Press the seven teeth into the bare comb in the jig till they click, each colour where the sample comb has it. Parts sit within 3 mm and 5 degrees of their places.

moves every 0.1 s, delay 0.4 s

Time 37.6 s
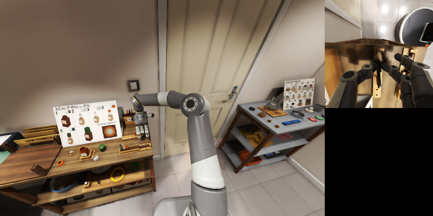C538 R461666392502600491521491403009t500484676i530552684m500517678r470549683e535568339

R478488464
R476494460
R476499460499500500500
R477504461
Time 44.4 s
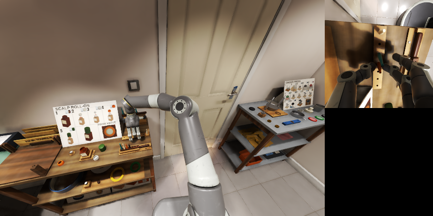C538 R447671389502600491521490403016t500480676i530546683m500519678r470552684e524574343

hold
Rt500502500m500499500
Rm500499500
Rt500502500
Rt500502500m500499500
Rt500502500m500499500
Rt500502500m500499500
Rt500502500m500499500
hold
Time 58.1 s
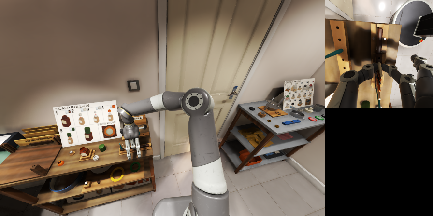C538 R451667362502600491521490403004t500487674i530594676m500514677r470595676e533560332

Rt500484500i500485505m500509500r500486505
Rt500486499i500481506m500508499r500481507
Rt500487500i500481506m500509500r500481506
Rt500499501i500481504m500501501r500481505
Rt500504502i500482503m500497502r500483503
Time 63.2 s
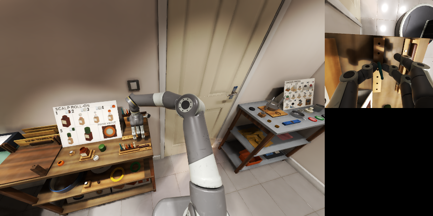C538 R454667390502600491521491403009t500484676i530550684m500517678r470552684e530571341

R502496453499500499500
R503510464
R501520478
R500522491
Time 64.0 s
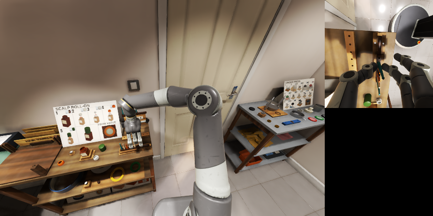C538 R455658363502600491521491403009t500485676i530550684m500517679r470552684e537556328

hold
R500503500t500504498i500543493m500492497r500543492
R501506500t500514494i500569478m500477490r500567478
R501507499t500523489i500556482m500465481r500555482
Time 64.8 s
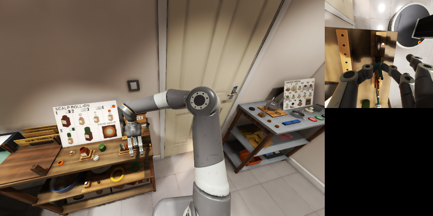C538 R456664362502600490521490403005t500486675i530606670m500514678r470607670e537557330

R500501500i500492504r500492504
Rr500494503
Ri500496501
R500501500i500497501r500497501
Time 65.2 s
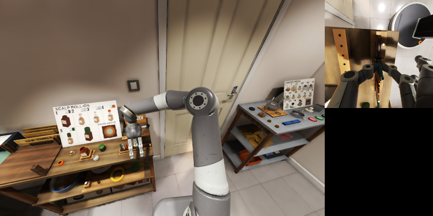C538 R456666362502600490521490403004t500487675i530602673m500514678r470603673e536558331

R500505499
R500509499
R501510500t500514494m500477490
R501511500t500517492m500473487
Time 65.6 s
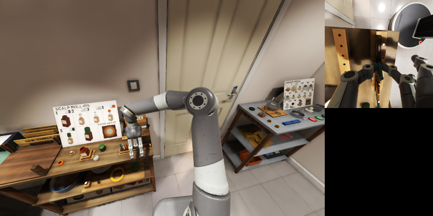C538 R456666362502600490521490403005t500486675i530596676m500514678r470597675e536558331

R501507499t500519491m500468484
R501503499t500522489m500464480
R501503499t500524487m500461477
Rt500527485m500457474
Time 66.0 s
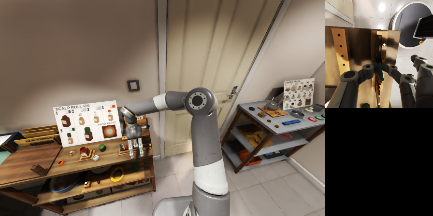C538 R455668363502600491521491403004t500487675i530594676m500515677r470594676e536559332

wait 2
R501502499t500514494m500477490
Rt500499500m500499500
R501501499t500498500m500501500
R501499499t500497500m500502500
R500493499t500497500m500503500
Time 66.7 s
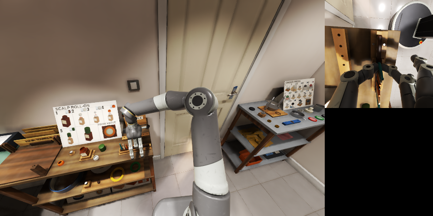C538 R455667363502600491521490403004t500487674i530594676m500515677r470594676e536559331

R500484500t500491500i500509496m500508500r500509496
R500471500t500481500i500517491m500517500r500517491
R500462499t500480501i500517491m500517501r500520488e505488487
R496456491i500516490r500519487
R491457481501500500500i500515489m500506500r500515489
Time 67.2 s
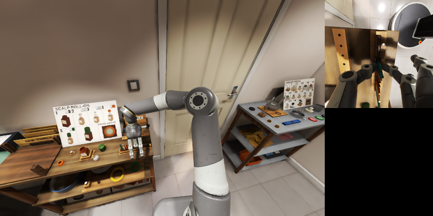C538 R455665362502600490521490403011t500483675i530594676m500517678r470595676e536558330

R485465469503500501500i500512490r500510492
R481475460504500501500i500508493r500506495
R481483459504500500500
R482489462504500500500i500502498
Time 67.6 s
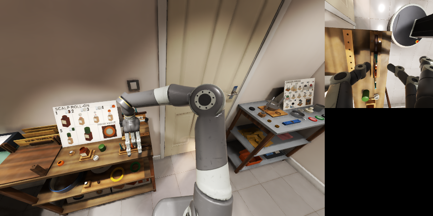C538 R453646358502600492521491403047t500464676i530616664m500535678r470619662e537550321

R486493470503500501500
R489495478
R495497488
R498499496500500500500
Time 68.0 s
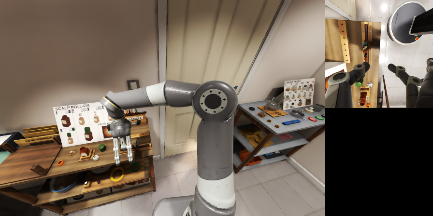C538 R446638343501600498521498402049t500463676i530624658m500536678r470624657e535543312

hold
hold
hold
hold
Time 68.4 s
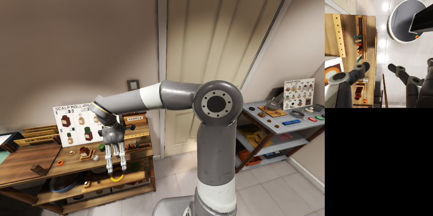C538 R443636335500600500521500402050t500463676i530624657m500536678r470625657e533540307

hold
hold
hold
hold
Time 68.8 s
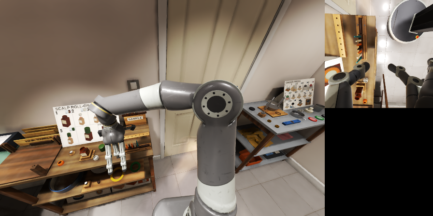C538 R442636335500600500521500402050t500463676i530624657m500536678r470625657e533540306

hold
hold
hold
hold
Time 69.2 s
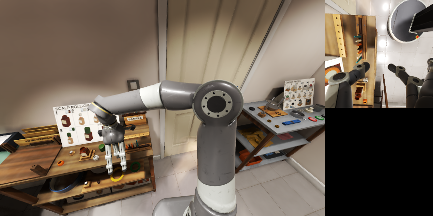C538 R442636335500600500521500402050t500463676i530624657m500536678r470625657e533540306

hold
hold
hold
hold
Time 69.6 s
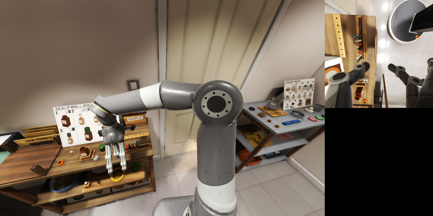C538 R442636335500600500521500402050t500463676i530624657m500536678r470625657e533540306

done
